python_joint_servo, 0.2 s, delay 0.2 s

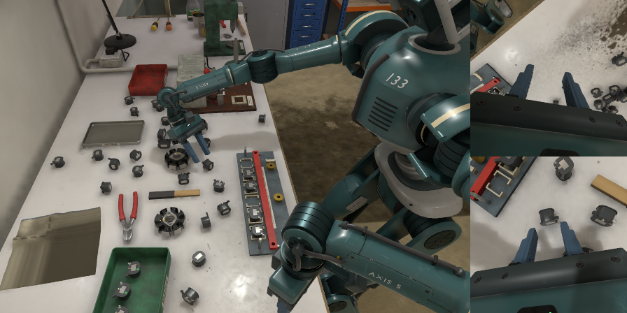R joints 74 13 -81 23 -73 99 -127, 549 -163 840, -42 40 -81, 70 72 0, 39. L joints 85 81 -83 115 90 -92 -11, 379 381 963, 0 0 -100, 71 70 0, 49. Torso joints 388. Base. Camera 504 659 1568, -6 -74 -67, -100 8 -1
right.servo_j([1.285, 0.222, -1.416, 0.397, -1.268, 1.725, -2.216])
right.gripper.move(0.039)
left.servo_j([1.482, 1.406, -1.448, 2.002, 1.572, -1.614, -0.198])
left.gripper.move(0.049)
torso.move(0.388)
base.move(0.000, 0.000, 0.000)

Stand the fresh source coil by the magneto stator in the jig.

right.servo_j([1.238, 0.241, -1.422, 0.474, -1.277, 1.668, -2.184])
